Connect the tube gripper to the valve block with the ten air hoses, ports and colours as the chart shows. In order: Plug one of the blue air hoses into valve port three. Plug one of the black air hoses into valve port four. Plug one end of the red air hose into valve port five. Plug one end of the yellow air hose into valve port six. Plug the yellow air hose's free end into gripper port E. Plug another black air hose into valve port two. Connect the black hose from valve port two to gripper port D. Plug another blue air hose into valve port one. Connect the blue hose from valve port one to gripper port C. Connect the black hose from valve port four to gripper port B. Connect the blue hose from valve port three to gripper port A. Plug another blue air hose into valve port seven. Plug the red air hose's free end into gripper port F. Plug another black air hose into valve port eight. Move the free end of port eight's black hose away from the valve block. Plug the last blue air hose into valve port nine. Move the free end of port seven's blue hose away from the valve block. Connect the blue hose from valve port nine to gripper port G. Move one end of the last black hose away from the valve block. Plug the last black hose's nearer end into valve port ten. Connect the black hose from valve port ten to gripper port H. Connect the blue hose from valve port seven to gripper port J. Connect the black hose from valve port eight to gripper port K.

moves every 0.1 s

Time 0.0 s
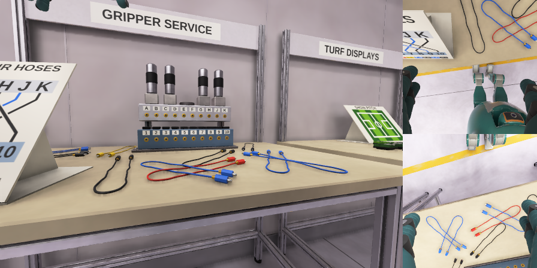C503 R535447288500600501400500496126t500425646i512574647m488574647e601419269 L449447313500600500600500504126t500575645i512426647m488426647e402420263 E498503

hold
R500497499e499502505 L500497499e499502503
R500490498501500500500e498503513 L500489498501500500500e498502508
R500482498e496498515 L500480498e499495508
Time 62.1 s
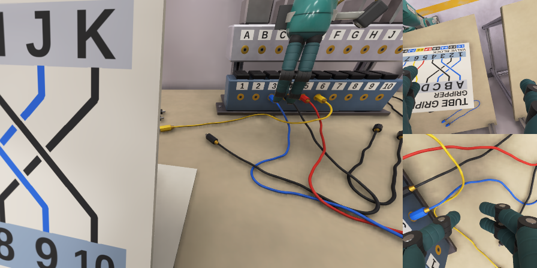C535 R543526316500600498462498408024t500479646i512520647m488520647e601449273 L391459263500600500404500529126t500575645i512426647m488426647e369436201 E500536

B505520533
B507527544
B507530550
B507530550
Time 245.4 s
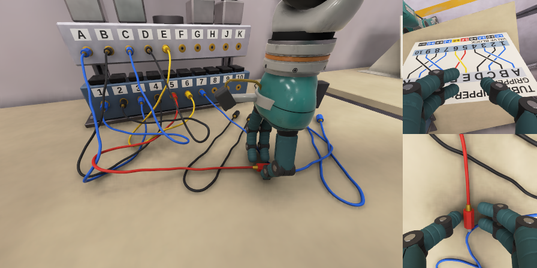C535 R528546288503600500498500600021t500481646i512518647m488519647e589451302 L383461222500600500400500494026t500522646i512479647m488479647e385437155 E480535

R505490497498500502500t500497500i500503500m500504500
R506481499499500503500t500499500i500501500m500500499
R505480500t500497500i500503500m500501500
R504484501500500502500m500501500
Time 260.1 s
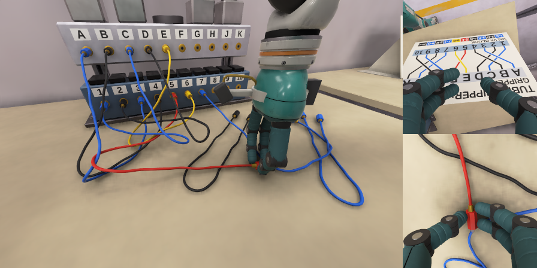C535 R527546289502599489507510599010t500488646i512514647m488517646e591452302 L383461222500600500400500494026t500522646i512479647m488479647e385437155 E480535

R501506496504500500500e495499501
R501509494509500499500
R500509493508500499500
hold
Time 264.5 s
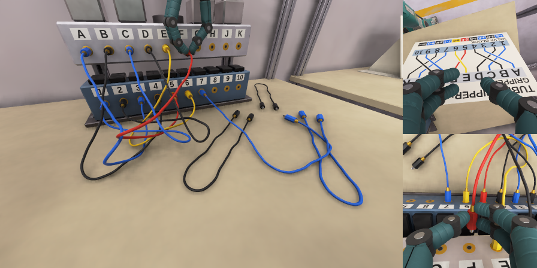C535 R494508339490599499411490455006t500491645i512513646m488515646e566446305 L383461222500600500400500494026t500522646i512479647m488479647e385437155 E480535

R508497486500500499500
R509501493
R511506500499500499500
R519514505499500498500
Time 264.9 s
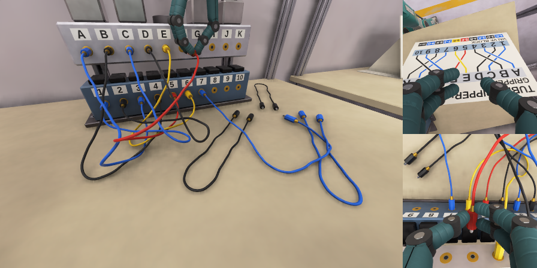C535 R498508336491600499411491455006t500491645i512513646m488515646e571446305 L383461222500600500400500494026t500522646i512479647m488479647e385437155 E480535

R529519509500500498500e517505499
R538525512500500497500e523507498
R544529514500500497500e526510498
R547533515500500497500e526513497
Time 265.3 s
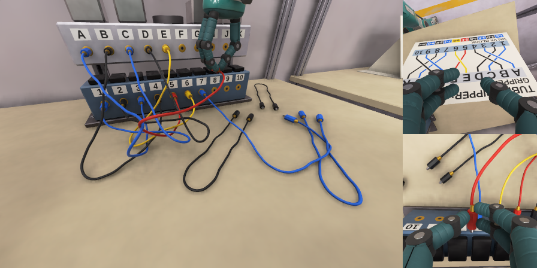C535 R514519341495600499411495455006t500491645i512513646m488515646e581449304 L383461222500600500400500494026t500522646i512479647m488479647e385437155 E480535

R547531515500500497500
R545531514501500497500
R542535512500500497500
R531536510500500498500
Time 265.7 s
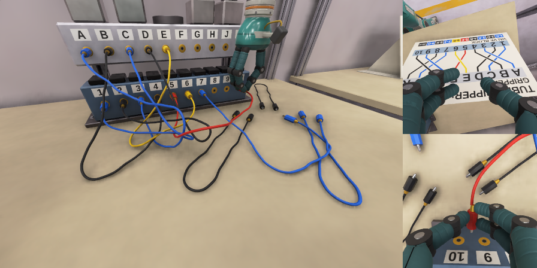C535 R534533348499600499411499455006t500491645i512513646m488515646e590456302 L383461222500600500400500494026t500522646i512479647m488479647e385437155 E480535

R518536506
R508529503501500499500e499510502
R502519501t500504498i500496499
R500509499t500501499i500498499m500498499
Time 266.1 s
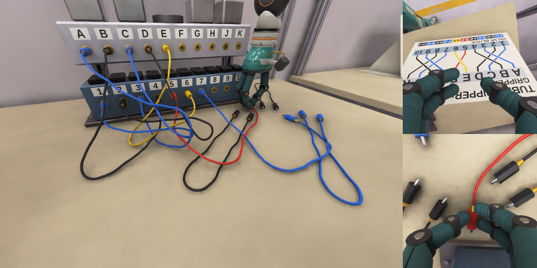C535 R539546350500600500411500455006t500491645i512513646m488515646e591461303 L383460222500600500400500494026t500522646i512479647m488479647e385437155 E480535

R500503500t500494500i500502500m500501500
Rt500490500i500504500m500503500
Rt500490501i500505501
Rm500503500
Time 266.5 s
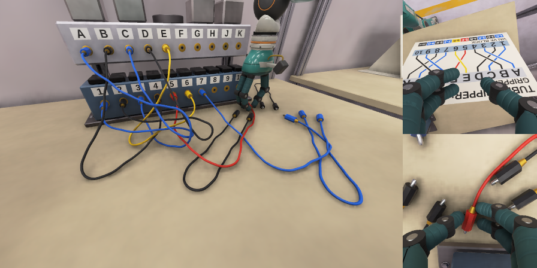C535 R539547350500600500411500455017t500483645i512516646m488517646e591461303 L383460222500600500400500494026t500522646i512479647m488479647e385437155 E480535

Rt500498500
Rm500501500
R500499500i500502500m500501500
R499495501t500499500
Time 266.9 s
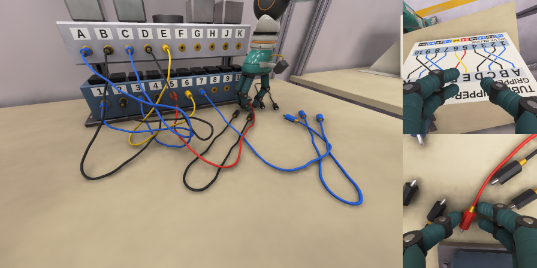C535 R539546350500600500411500455020t500481645i512518647m488518646e591461303 L383460222500600500400500494026t500522646i512479647m488479647e385437155 E480535

R499489502t500498500i500503500m500502500
R498482504t500498500i500502500
R497478506t500498500i500502500m500502500
R497481505t500498500m500502500
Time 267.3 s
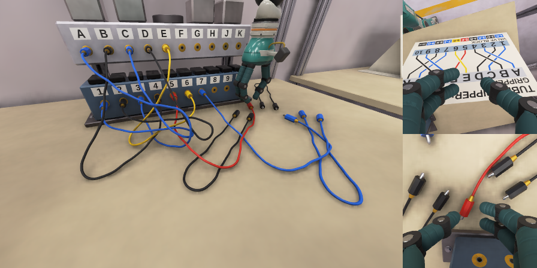C535 R538539351500600500411500455025t500479645i512521647m488520646e590458303 L383460222500600500400500494026t500522646i512479647m488479647e385437155 E480535

R498488503
R499494502
hold
hold
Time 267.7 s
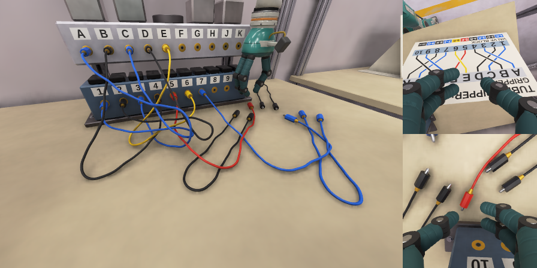C535 R537536352500600500411500455027t500477645i512521647m488522646e590457303 L383460222500600500400500494026t500522646i512479647m488479647e385437155 E480535

hold
hold
hold
hold
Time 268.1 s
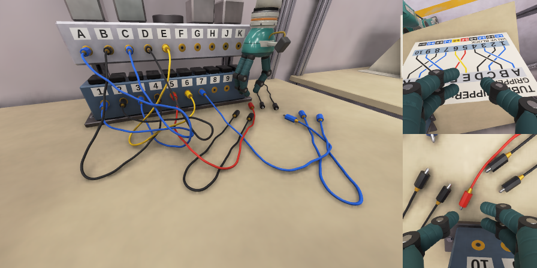C535 R537536352500600500411500455027t500477645i512521647m488522646e590457303 L383460222500600500400500494026t500522646i512479647m488479647e385437155 E480535

hold
hold
hold
R500499500
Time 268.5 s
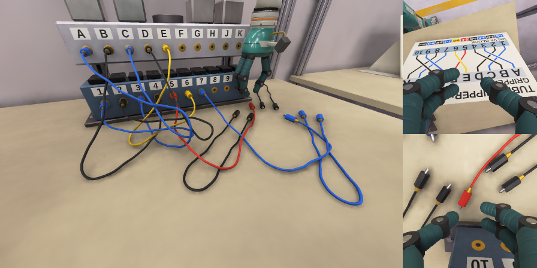C535 R537536352500600500411500455027t500477645i512521647m488522646e590457303 L383460222500600500400500494026t500522646i512479647m488479647e385437155 E480535

hold
hold
hold
hold
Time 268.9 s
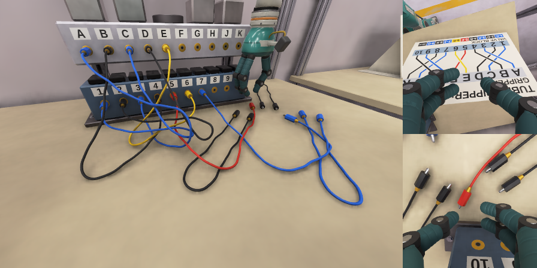C535 R537536352500600500411500455027t500477645i512521647m488522646e590457303 L383460222500600500400500494026t500522646i512479647m488479647e385437155 E480535

hold
hold
R501503499500505500500
R503506498501512501500
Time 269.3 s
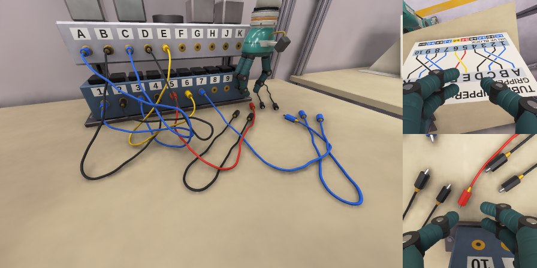C535 R537536352500600500409500458027t500477645i512521647m488522646e590457303 L383460222500600500400500494026t500522646i512479647m488479647e385437155 E480535

R505509496501520501500
R505511495502527501500i500499500e505499498
R505515495502527500500t500504499i500496499m500497499e504500498
R505516497501522500500t500503500i500497500m500497500e502503499
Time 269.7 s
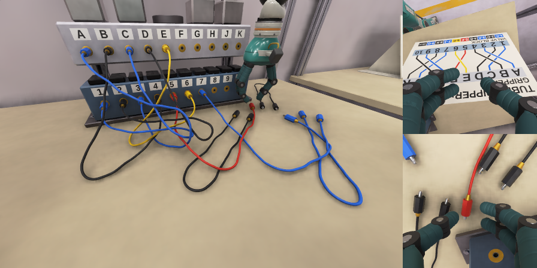C535 R539541350500600503400500492026t500478645i512520647m488521646e593458302 L383460222500600500400500494026t500522646i512479647m488479647e385437155 E480535

R504519497500514500500t500503499i500497499
R501516499501506500500t500508498i500493498m500494499
R500510500501502500500t500504500i500495500m500496500
R500503500t500502501i500497501m500496500
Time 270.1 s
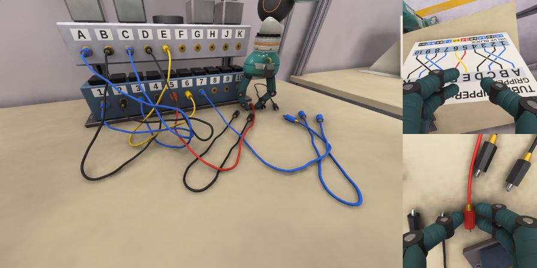C535 R540547350500600504400500506014t500484644i512514645m488516646e593460302 L383461222500600500400500494026t500522646i512479647m488479647e385437155 E480535

Rt500497502i500503502m500497501
Rm500496501
Rt500497501i500504501m500496501
Rm500495500
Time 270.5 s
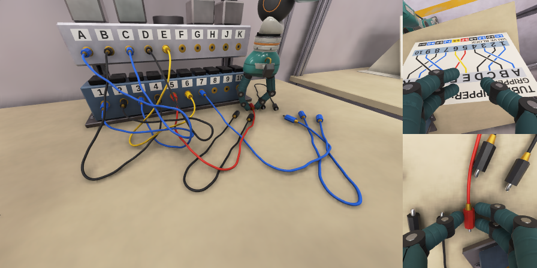C535 R540547350500600504400499506013t500484645i512515646m488513647e593460302 L383461222500600500400500494026t500522646i512479647m488479647e385437155 E480535

Rt500506498i500496499m500496498
Rt500514494i500489496m500492496
Rt500519491i500485494m500489494
Rt500517493m500488495
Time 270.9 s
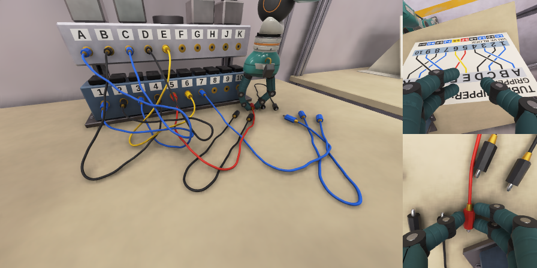C535 R540547350500600504400500506009t500486644i512513645m488511646e593460302 L383461222500600500400500494026t500522646i512479647m488479647e385437155 E480535

Ri500488496
Rt500515493
hold
hold
hold
R500500500500500500500
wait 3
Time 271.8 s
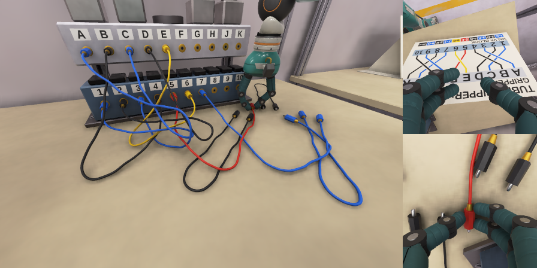C535 R540547350500600504400499506008t500487644i512513645m488511646e593460302 L383461222500600500400500494026t500522646i512479647m488479647e385437155 E480535

Rt500509496i500492497m500492497
Rt500502500i500499500m500499500
Rt500499500i500501500m500501500
Rt500498500i500503500m500503500
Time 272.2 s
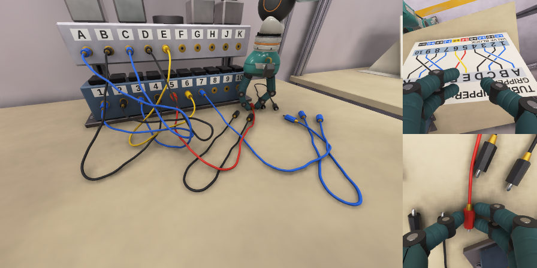C535 R540547350500600504400500506011t500485645i512514646m488513646e593460302 L383461222500600500400500494026t500522646i512479647m488479647e385437155 E480535

hold
hold
hold
hold
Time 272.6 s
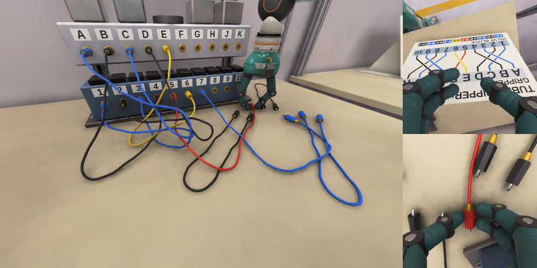C535 R540547350500600504400500506014t500484644i512515645m488514646e593460302 L383461222500600500400500494026t500522646i512479647m488479647e385437155 E480535

R500499501t500499500i500502500m500501500
R501496501499500500500
R501490502498500500500t500497500i500503500m500505500
R501482504498500500500t500496501i500503501
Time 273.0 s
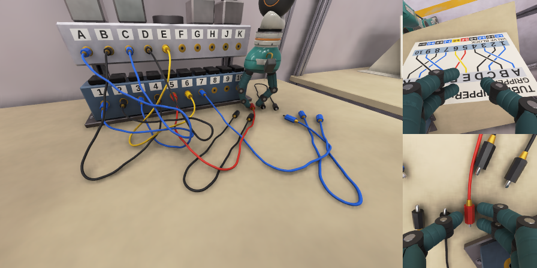C535 R540544350500600502400500506018t500482644i512518645m488517646e593460302 L383461222500600500400500494026t500522646i512479647m488479647e385437155 E480535

R501478505498499499500t500496501i500504501m500505500
R501482504498500499500t500497501
R500489502498500500500t500498500
Rm500501500
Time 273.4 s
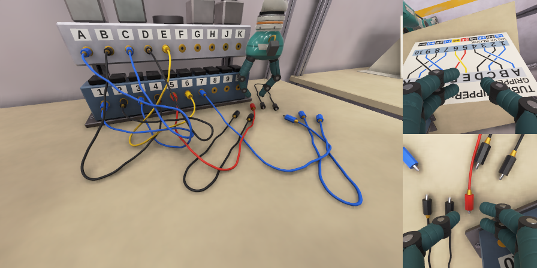C535 R541537352500600499400500505025t500478645i512521646m488521646e592457302 L383461222500600500400500494026t500522646i512479647m488479647e385437155 E480535

R500499501t500499500
Ri500501500
R500500500
R500501499500500498500
R500505497501502495500
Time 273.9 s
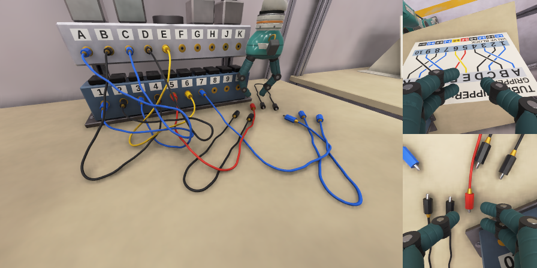C535 R541537352501600499400501505026t500478645i512521646m488521646e592457302 L383461222500600500400500494026t500522646i512479647m488479647e385437155 E480535

R499510495501504491500t500501500i500499500
R498517493501505487500t500502500m500499500
R498520494501505487500t500501500m500500501
R499518496501503492500t500502500i500499500m500499500e484505505
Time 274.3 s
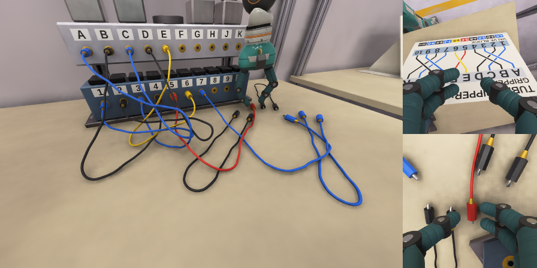C535 R541544349518598501402517512024t500479645i512521646m488521646e584459305 L383461222500600500400500494026t500522646i512479647m488479647e385437155 E480535

R500513499501501497500m500499500
R500507500t500504500i500496500m500495500
Rt500504500i500497501
Rt500504500i500497501m500496500
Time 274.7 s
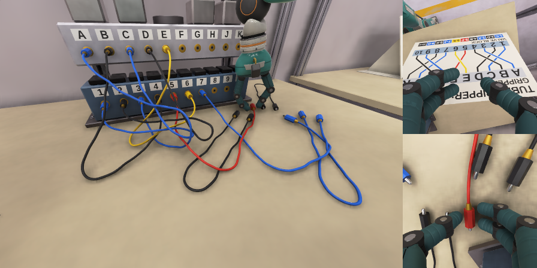C535 R540546349520598502403520514017t500483645i512517646m488517646e582460305 L383461222500600500400500494026t500522646i512479647m488479647e385437155 E480535

Rt500504500i500497501m500496500
Rt500504500i500497501m500496500
Rt500504500i500497501m500496500
Rt500501500i500502501m500501500
